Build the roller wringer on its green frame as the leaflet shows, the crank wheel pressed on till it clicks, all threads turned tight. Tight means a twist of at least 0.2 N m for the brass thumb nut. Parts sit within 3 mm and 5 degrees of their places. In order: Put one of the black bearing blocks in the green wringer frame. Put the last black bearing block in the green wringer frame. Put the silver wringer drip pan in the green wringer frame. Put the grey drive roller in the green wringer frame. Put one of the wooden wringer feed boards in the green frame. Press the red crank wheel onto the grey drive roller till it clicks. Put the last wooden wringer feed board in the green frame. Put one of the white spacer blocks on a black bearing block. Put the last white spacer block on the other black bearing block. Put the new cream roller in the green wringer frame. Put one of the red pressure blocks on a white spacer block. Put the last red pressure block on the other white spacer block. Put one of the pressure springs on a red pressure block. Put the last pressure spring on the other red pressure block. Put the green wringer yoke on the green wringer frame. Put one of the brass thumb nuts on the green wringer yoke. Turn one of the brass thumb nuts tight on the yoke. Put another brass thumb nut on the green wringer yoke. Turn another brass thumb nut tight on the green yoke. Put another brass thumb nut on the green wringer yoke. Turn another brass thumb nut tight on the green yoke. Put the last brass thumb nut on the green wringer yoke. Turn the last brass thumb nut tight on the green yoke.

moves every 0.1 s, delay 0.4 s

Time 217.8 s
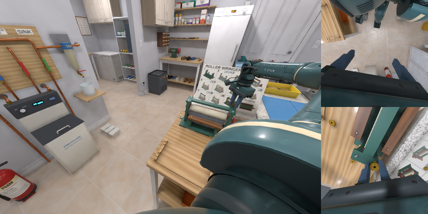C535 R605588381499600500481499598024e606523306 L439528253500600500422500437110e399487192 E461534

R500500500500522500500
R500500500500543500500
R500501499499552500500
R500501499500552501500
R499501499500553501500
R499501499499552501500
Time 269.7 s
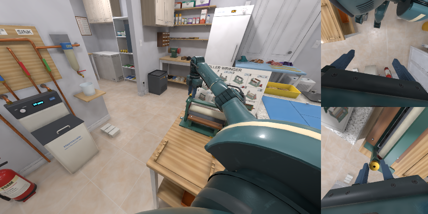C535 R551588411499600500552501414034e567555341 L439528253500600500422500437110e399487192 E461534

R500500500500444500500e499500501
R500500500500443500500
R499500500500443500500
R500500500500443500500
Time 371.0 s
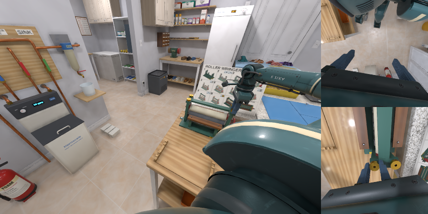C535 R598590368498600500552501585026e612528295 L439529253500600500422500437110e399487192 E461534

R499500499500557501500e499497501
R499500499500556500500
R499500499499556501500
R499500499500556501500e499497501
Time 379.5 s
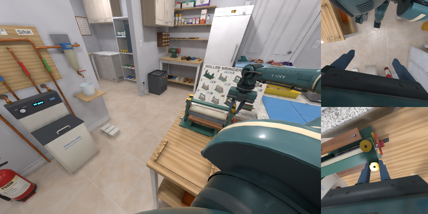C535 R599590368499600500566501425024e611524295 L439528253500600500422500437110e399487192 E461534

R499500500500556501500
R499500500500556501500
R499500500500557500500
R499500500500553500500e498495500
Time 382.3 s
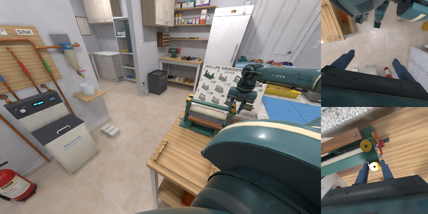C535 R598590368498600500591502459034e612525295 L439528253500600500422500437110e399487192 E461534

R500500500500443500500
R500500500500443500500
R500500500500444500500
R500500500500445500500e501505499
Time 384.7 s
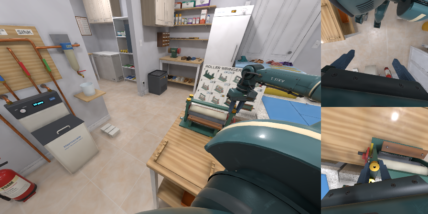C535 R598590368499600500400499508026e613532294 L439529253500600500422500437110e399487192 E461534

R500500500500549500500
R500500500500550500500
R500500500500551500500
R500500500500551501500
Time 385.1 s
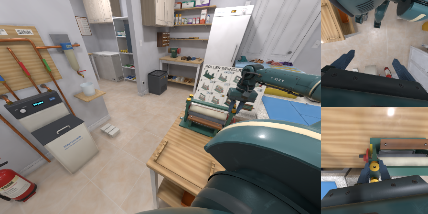C535 R598590368499600500410499544026e613531294 L439529253500600500422500437110e399487192 E461534

R500500500500551501500e500500500
R500500500500551501500
R500500500500551500500
R500500500500551500500
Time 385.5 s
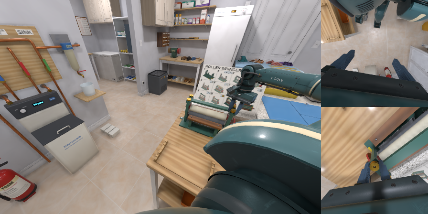C535 R598590368499600500463500593026e612530295 L439529253500600500422500437110e399487192 E461534

R500500499500550500500e500498499
R500500499500550500500
R500500499500551500500
R500500499500550500500
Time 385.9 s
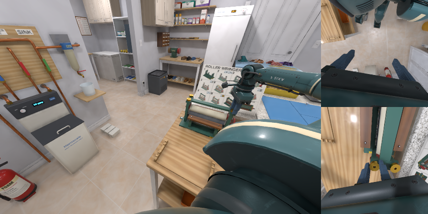C535 R598590368499600500536501593026e612529295 L439528253500600500422500437110e399487192 E461534

R500500499500550500500e500498499
R500500499500546500500
R500500499500538501500
R499500499500532501500
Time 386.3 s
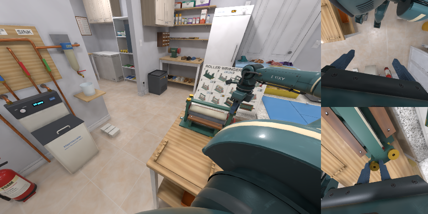C535 R598590368498600500589501545026e612527295 L439528253500600500422500437110e399487192 E461534

R499500499500530500500
R499500499499529500500
R499500499499529500500
R499500499500529501500e500500500
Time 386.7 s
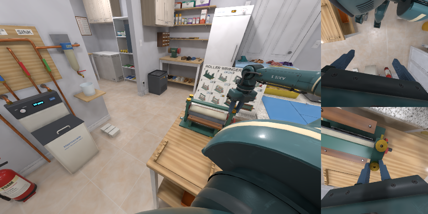C535 R599590368498600501599502488026e612526295 L439529253500600500422500437110e399487192 E461534

R499500500500529501500
R500500500500525500500
R500500500500517500490
R500500500500512500500
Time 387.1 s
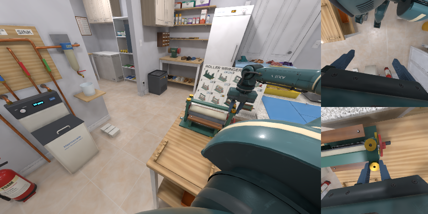C535 R598590368498600500585502448025e611525295 L439529253500600500422500437110e399487192 E461534

R500500500500510500500
R500500500500510500500
R500500500500499500500
hold
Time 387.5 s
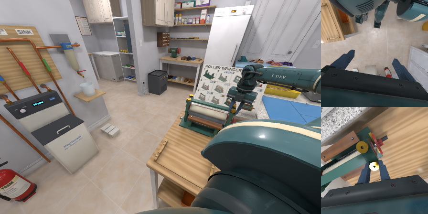C535 R598590368498600500568501427024e611524295 L439528253500600500422500437110e399487192 E461534

hold
hold
hold
R500500500500505500500
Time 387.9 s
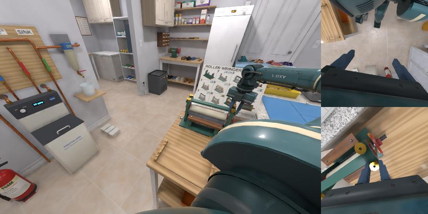C535 R598590368498600500565501424024e611524295 L439528253500600500422500437110e399487192 E461534

R500500500500512500500
R500500500500515500500
R500500500500515500500
R500500500500510500500
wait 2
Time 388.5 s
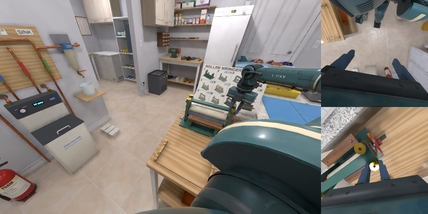C535 R598590368498600500558501418024e611523295 L439528253500600500422500437110e399487192 E461534

R500500500500501500511
hold
hold
hold
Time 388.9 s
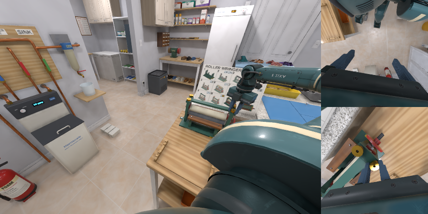C535 R598590368499600500549501413024e611523295 L439528253500600500422500437110e399487192 E461534

hold
hold
R500487500
R501475498
R504470486
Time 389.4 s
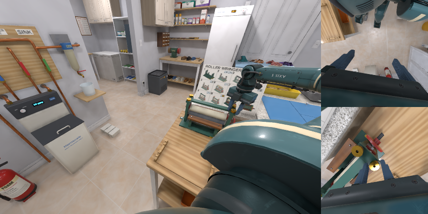C535 R598590368499600500548501413035e611523295 L439528253500600500422500437110e399487192 E461534

R507473472500500500540e506490470
R511480459500500500540
R513488451500500500540
R514492448500500500540
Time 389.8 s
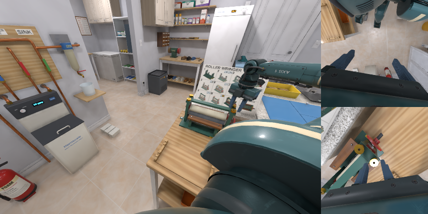C535 R599582366499600500548501413035e611521292 L439528253500600500422500437110e399487192 E461534

R513493448499500501540
R512493451499500501540e498500451
R511494456499500500536e501515456
R509495466e503523466
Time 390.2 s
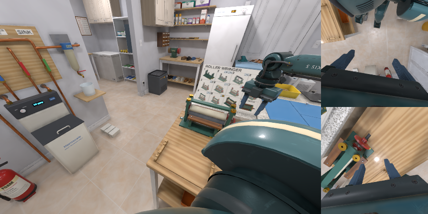C535 R604576347499600501548502413065e613516272 L439528253500600499422500437110e399487192 E461534

R507497476499501500500e505530479
R504499488e505525491
hold
hold
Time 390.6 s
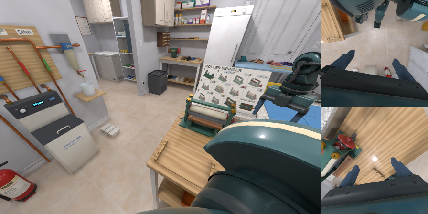C535 R609573329498600501548502413101e613520253 L439528253500600500422500437110e399487192 E461534

hold
hold
hold
hold
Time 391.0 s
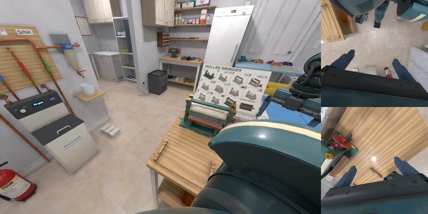C535 R609573325498600500548501412110e615526251 L439529253500600500422500437110e399487192 E461534

hold
hold
hold
hold
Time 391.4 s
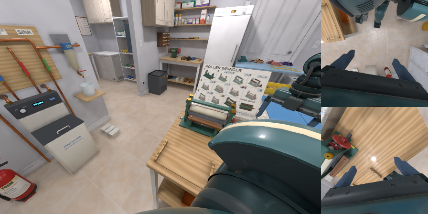C535 R610573325498600500548501412110e615526251 L439529253500600500422500437110e399487192 E461534

hold
hold
hold
hold
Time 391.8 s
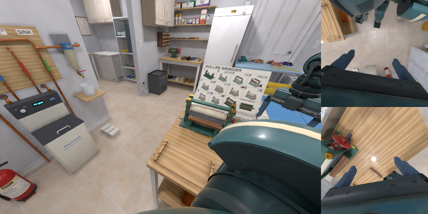C535 R610573325498600500548501412110e615526251 L439529253500600500422500437110e399487192 E461534

done
